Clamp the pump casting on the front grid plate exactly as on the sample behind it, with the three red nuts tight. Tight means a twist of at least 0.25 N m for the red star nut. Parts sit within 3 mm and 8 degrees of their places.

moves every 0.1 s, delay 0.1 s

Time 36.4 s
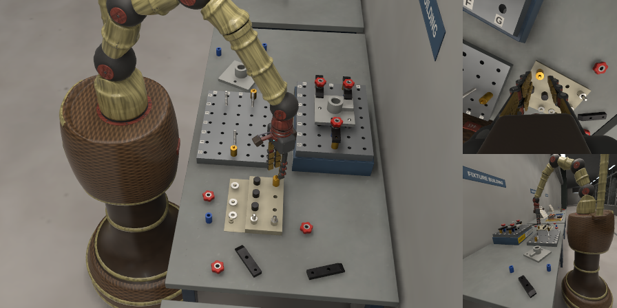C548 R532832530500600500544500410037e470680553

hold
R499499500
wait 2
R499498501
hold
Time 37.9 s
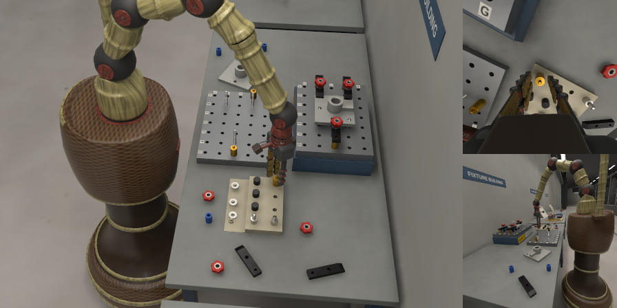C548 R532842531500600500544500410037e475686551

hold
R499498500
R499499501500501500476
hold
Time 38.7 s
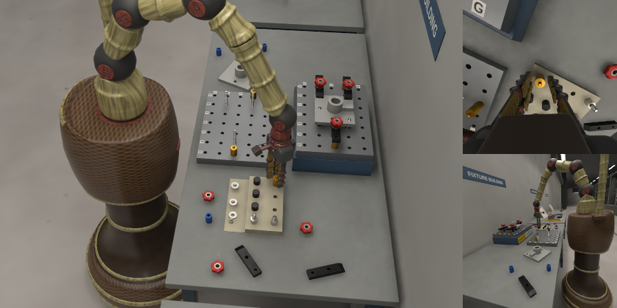C548 R532843531500600500543500410036e476687551

hold
hold
hold
hold
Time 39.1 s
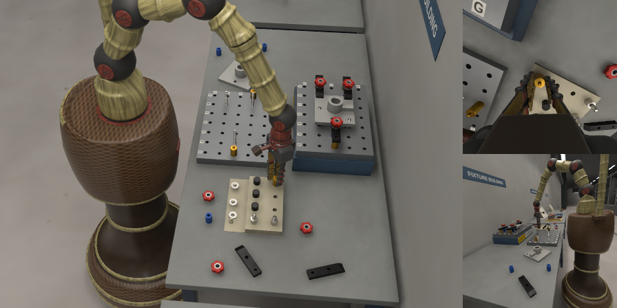C548 R532843531500600500543500410023e476687551

hold
hold
R499491501
R499483501
R499477505
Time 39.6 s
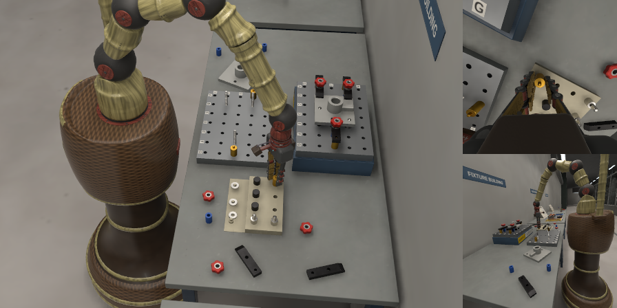C548 R532843531500600500543500410022e475686551

R499477512
R498479528
R497482544
R494484556
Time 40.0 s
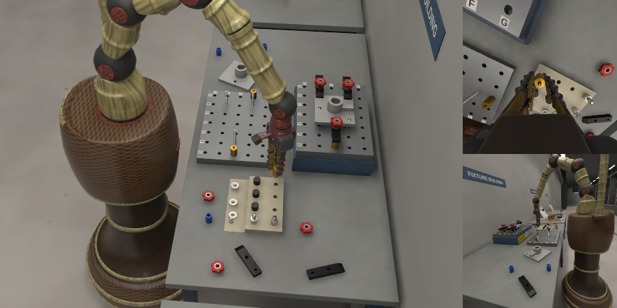C548 R532834536500600500543500410022e471680556

R490485562
R487486563
R485487562
R482489561
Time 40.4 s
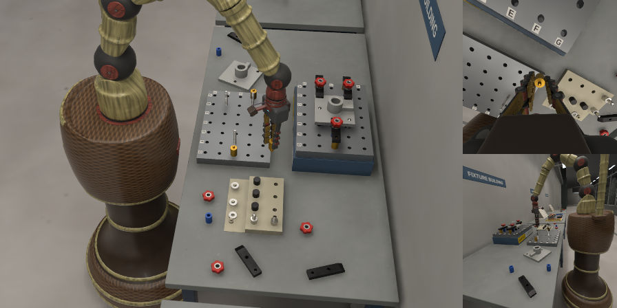C548 R528828562500600498543498410022e465674570

R480491561
R478493560
R476494559
R473495558
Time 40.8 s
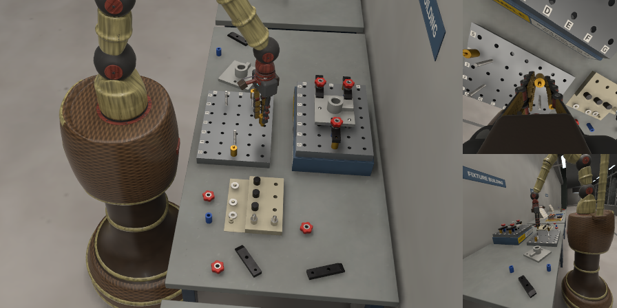C548 R521824589501600498543498410022e459670583

R470496558
R468499556
R466502555
R464507552
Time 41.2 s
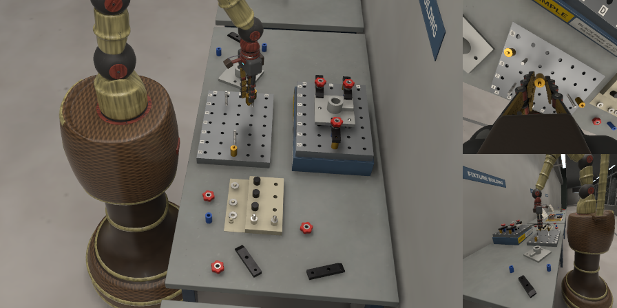C548 R509824614501600499543498410022e452668595

R465511549
R469516539
R476520527
R486518514
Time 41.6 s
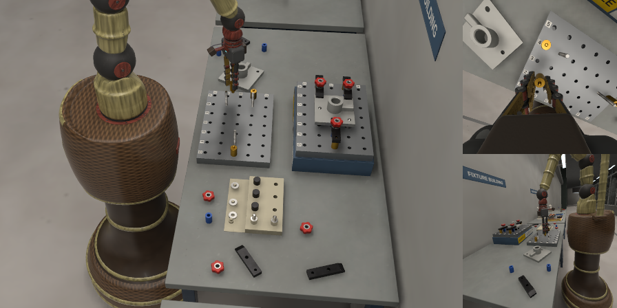C548 R495829635501600499543499410022e448670606

R494512505
R498505500
R498502499500500500500
hold
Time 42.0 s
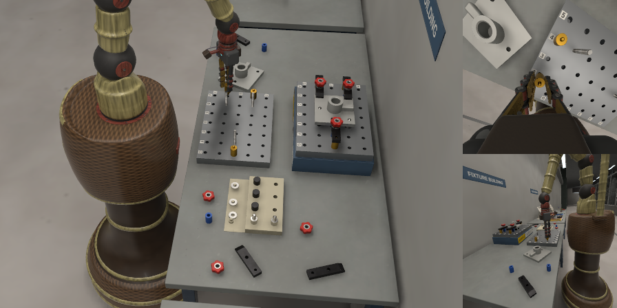C548 R491835639500600500543500410022e451673610

hold
hold
hold
hold
hold
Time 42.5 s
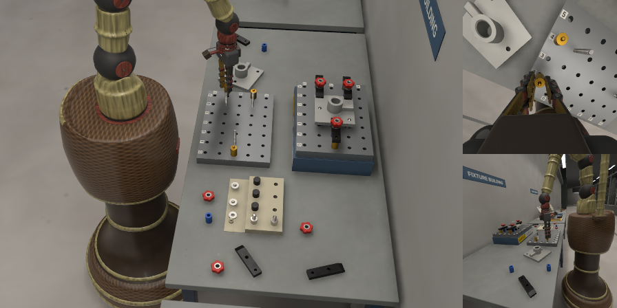C548 R491836639500600500543500410022e451673611

hold
R499498498
hold
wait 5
R499501500
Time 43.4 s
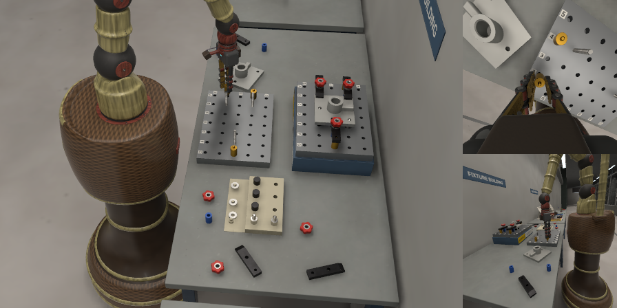C548 R491836639500600500543500410022e451673610

R500505501
R500507500
R499507499
R498507499
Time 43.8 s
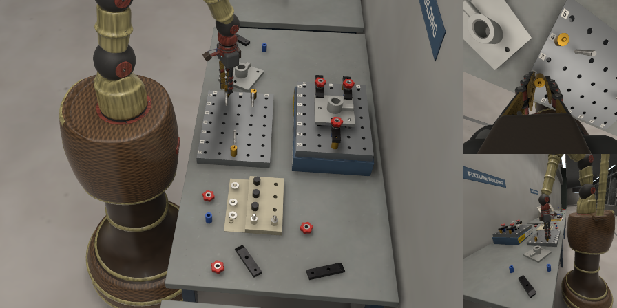C548 R491838639500600500543500410022e452675612

R499508499
R499504499
hold
hold
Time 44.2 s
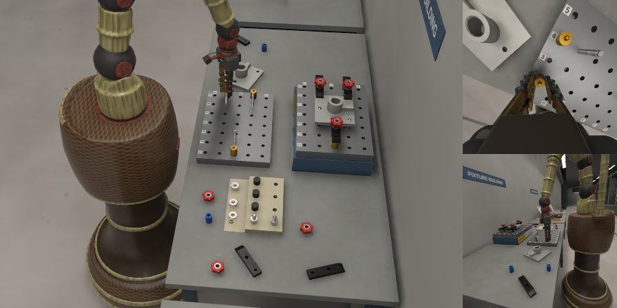C548 R491841639500600500543500410022e454677613

R499499499500500500512
hold
hold
hold
hold
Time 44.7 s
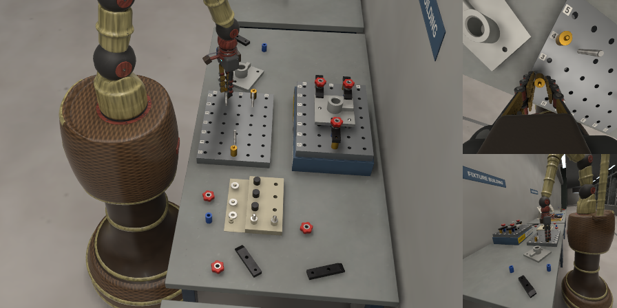C548 R491841639500600500543500410027e454677613

hold
hold
hold
R499491499
R499482499500500500503
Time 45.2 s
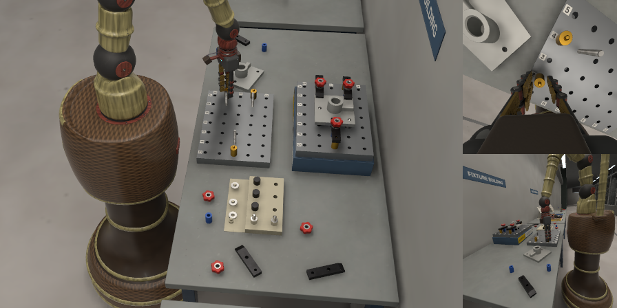C548 R491841639500600500543500410034e454677613

R499474499
R500471497
R507470489500499500500
R514473478500499500500
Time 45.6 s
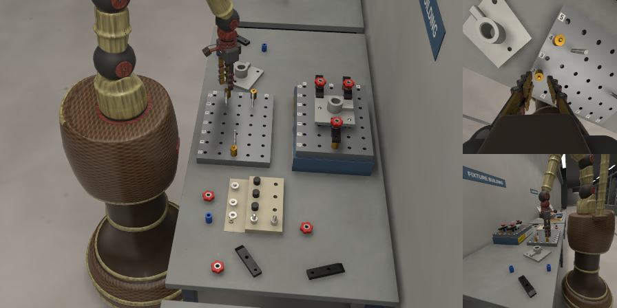C548 R492830638500600500543500410034e449671609

R522479462500499500500
R527484450500498500500
R528490443500498500500
R526494441499498500500
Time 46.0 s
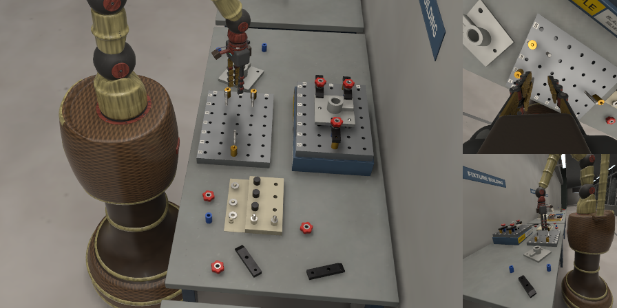C548 R502823621500600501545501411037e447666598

R523498440499498500500
R520501439499498499500
R518503438499498499500
R515505437498497499500
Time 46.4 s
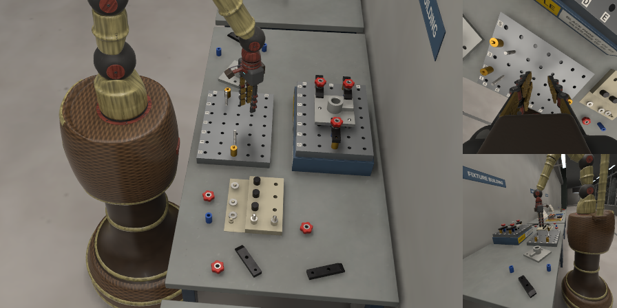C548 R511823595500600501548502412037e452666586

R513507436498497499500
R510508436
R507510436499498499500
R504511436
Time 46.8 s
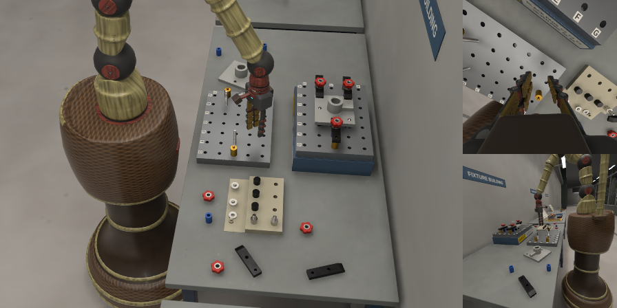C548 R517826568500600501551501414037e457669574

R501513437498498500500
R499515439498498500500
R497516448498498500500
R496515459
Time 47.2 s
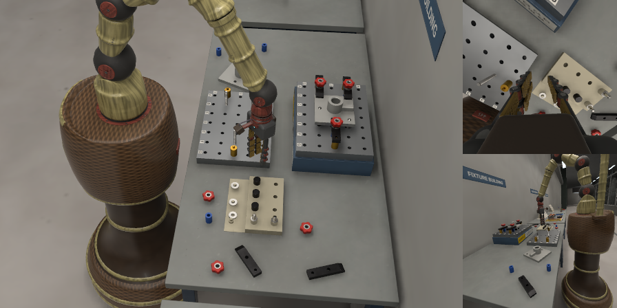C548 R517832542500600501553501415037e462674560

R496513475499499499500
R497509488
R498505496
R499502499
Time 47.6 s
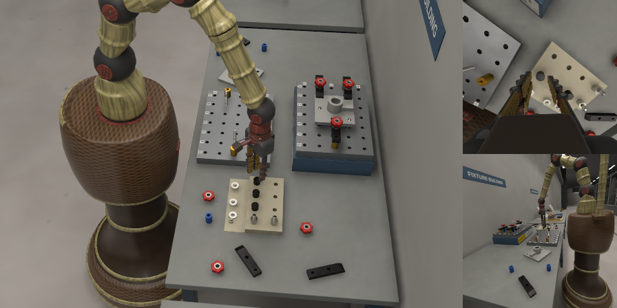C548 R516837532500600501554501416037e464678552

R500500500499500500500
hold
hold
hold
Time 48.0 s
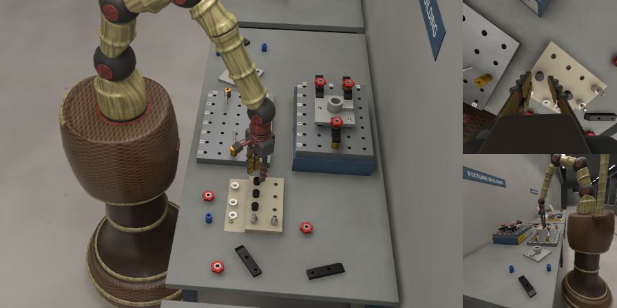C548 R516838532500600500554500416037e465679552

hold
hold
R499499501
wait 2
R498498501
hold
R499499500
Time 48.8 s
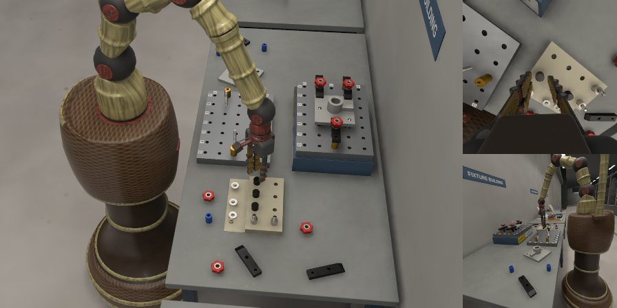C548 R516838532500600500555500416037e465679553

R499503500
R499507500
R498512500
R498514500
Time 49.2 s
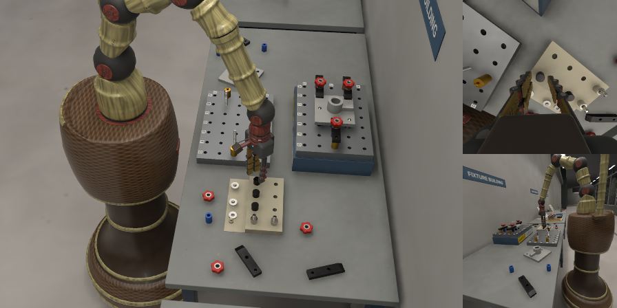C548 R516840532500600500555500416037e466680552

R499512500
R499508500
hold
hold
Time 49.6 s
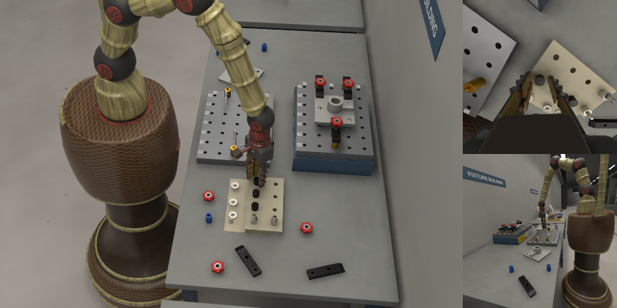C548 R516845532500600500555500416037e469684551

hold
R499499500500500500476
hold
hold
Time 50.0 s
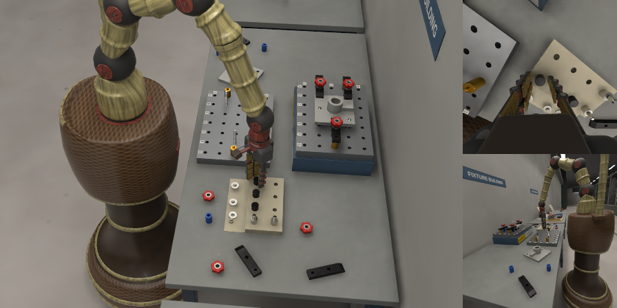C548 R516846532500600500555500416037e469684551

hold
hold
R499498501
hold
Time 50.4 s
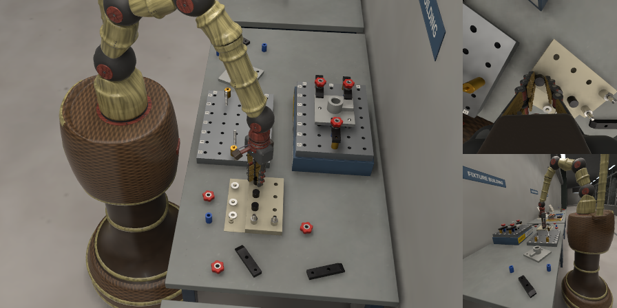C548 R516846532500600500555500416023e469684551

hold
R499498500
hold
hold
R499490500
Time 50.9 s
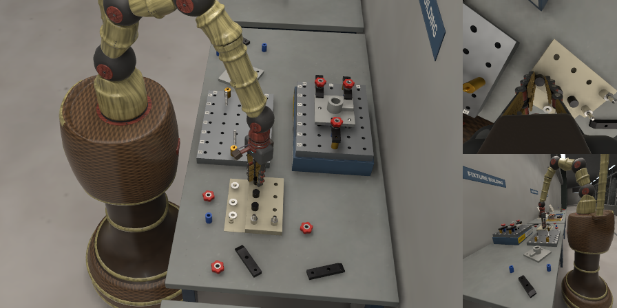C548 R516846532500600500555500416022e469684551

R499482501
R499478505
R498479512500499500500
R499480528500497500500
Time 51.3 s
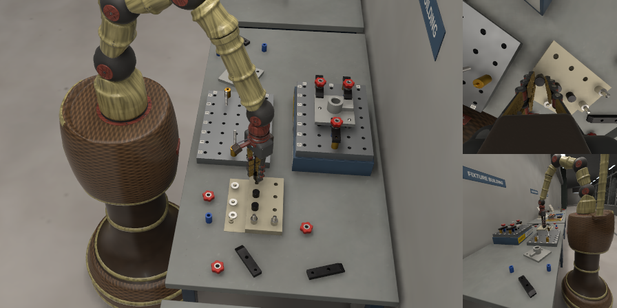C548 R516839533500600500555500416022e466680552

R498484545500495500500
R497488557500494500500
R497491563500494500500
R497493565501494501500
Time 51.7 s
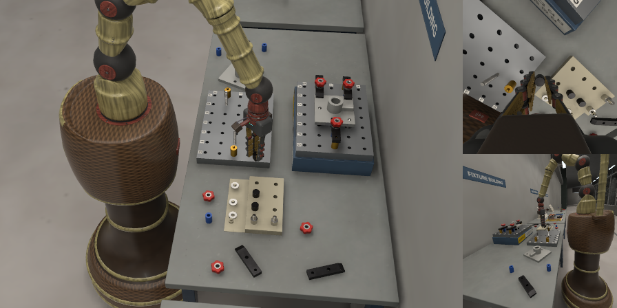C548 R515833553500600499561499420022e462674563

R497495566502494501500
R496497565502494500500
R496498565501494500500
R497500564502494500500
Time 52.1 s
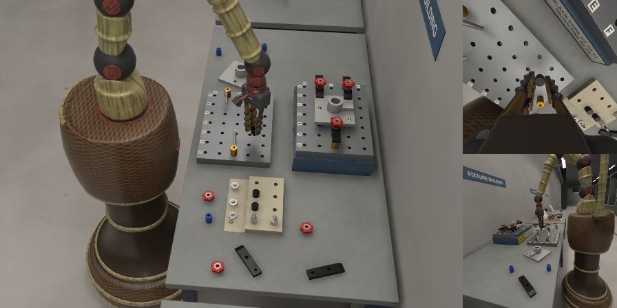C548 R514832581500600498568499426022e461672578

R497503562502494500500
R497507553502495500500
R497509542502496500500
R498509526
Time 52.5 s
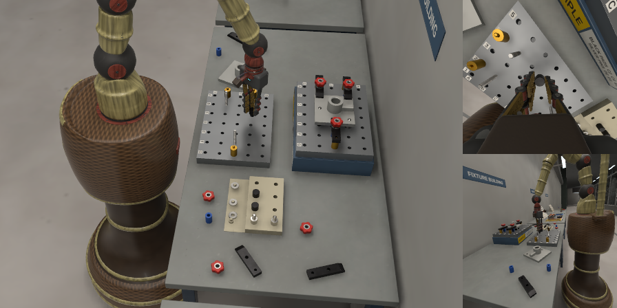C548 R514834606500600499573499432022e461674592

R499508512501499500500
R499505503
R499502501
hold
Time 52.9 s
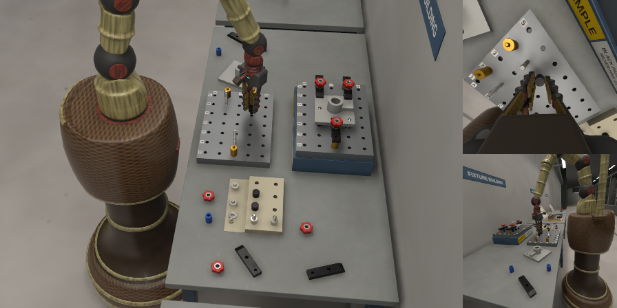C548 R514838612500600500574500433022e464677596

hold
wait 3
R500498498
hold
R499498498
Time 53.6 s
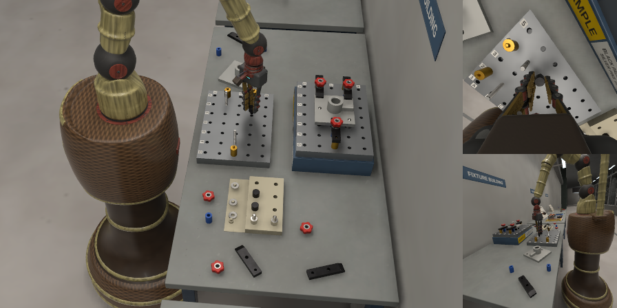C548 R514838612500600500574500433022e464677596

hold
hold
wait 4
R499501499
R499505499
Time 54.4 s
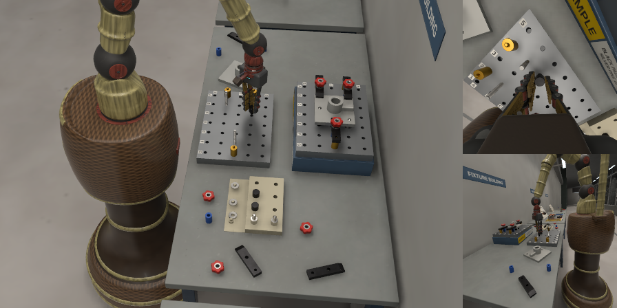C548 R514838612500600500574500433022e464677596

R499508499
R499508499
R499508499
R499507499
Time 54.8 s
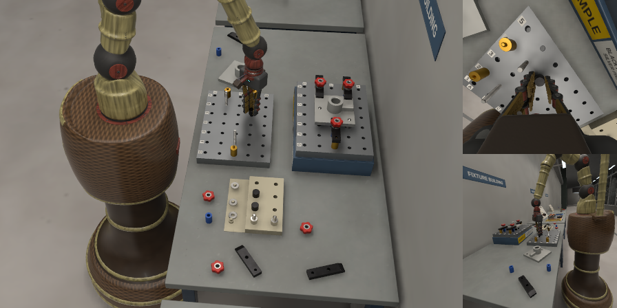C548 R514841612500600500574500433022e466679597

R499503499
hold
hold
R499499499500500500512
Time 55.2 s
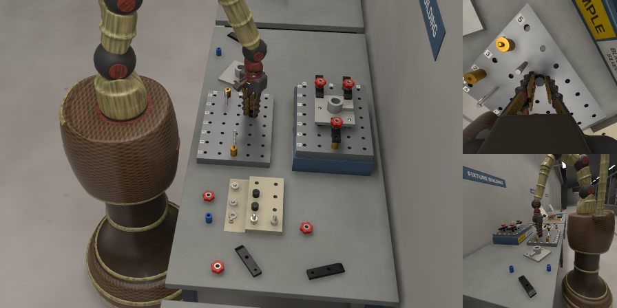C548 R514844612500600500574500433022e468681597

hold
hold
hold
hold
hold
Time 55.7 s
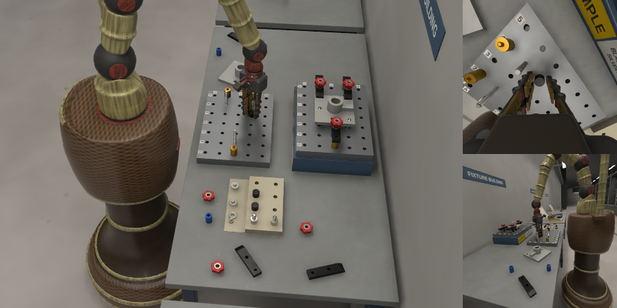C548 R514844612500600500574500433034e468681597

hold
hold
R499491499
R499483499500500500503
R499479494
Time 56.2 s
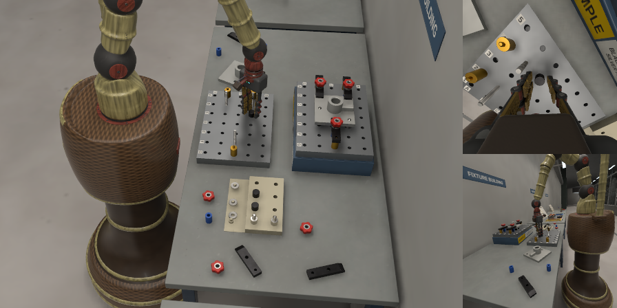C548 R514842612500600500574500433034e467680597

R499480486
R500483470500501500500
R500487454500502500500
R500490442500503500500
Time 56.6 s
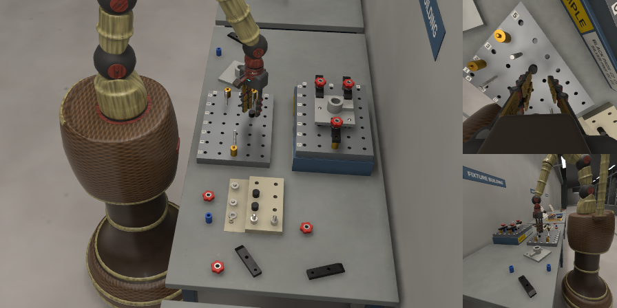C548 R514835603500600500574500432037e462675592

R500492437500503500500
R500494436
R500495436499502500500
R501497435499503500500
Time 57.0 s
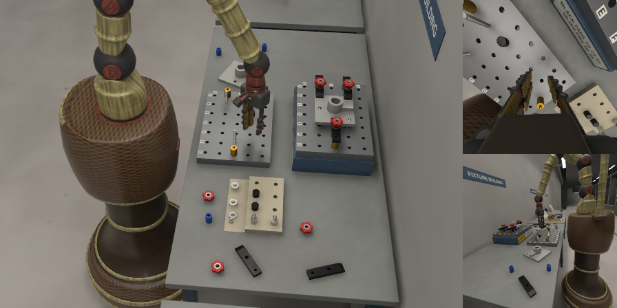C548 R514832576500600501572501430037e460672578

R501498435499503500500
R500500435498503500500
R500501435498503500500
R501502436499503500500
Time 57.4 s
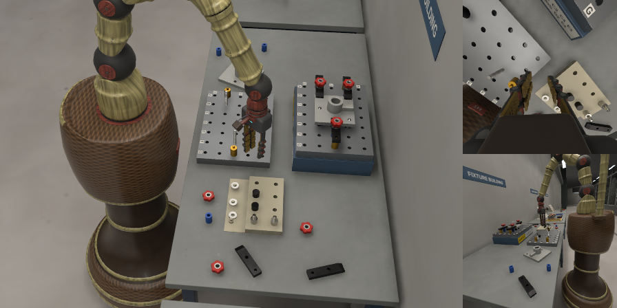C548 R514832548500600501568501427037e460673564

R501504438499502500500
R501507447498502500500
R500510458498502500500
R499510475
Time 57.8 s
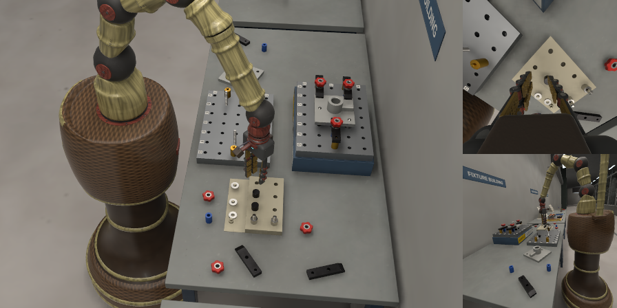C548 R515834524500600501566501425037e462677550

R499507488
R500504496
R500501499
hold
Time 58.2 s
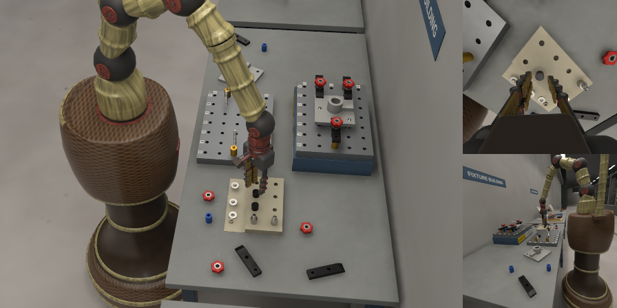C548 R515838518500600500565501424037e464680545

hold
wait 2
R499499502
R499499503
hold
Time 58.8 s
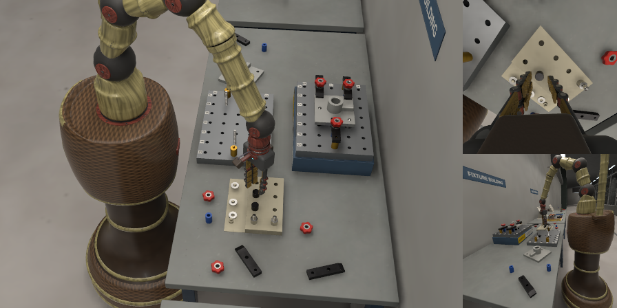C548 R515838519500600500565500424037e464680545

hold
hold
R499502500
R499507500
R499513501
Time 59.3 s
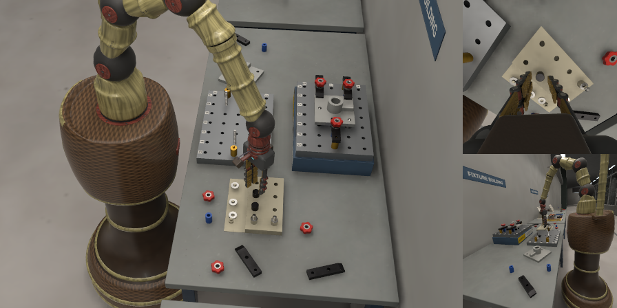C548 R515838519500600500565500424037e464681545

R499515501
R499512501
R499507500
hold
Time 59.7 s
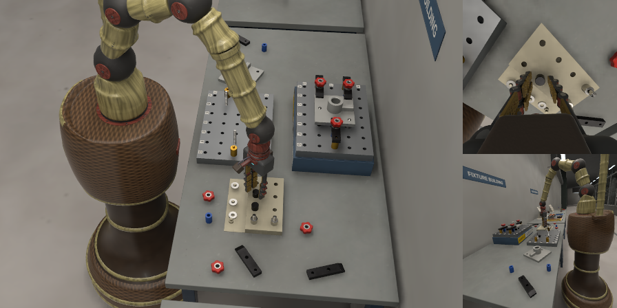C548 R515845519500600500565500424037e467685544

hold
R499498501500500499476
hold
Re509500498
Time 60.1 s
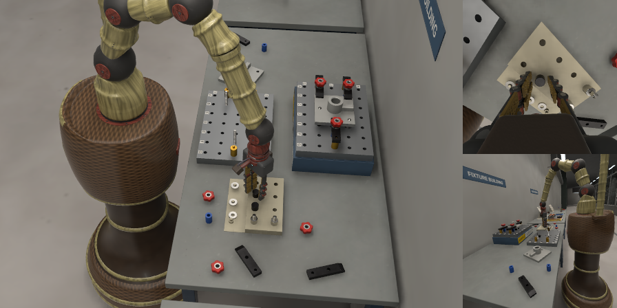C548 R515846519500600500565500424037e468685543

hold
hold
hold
hold
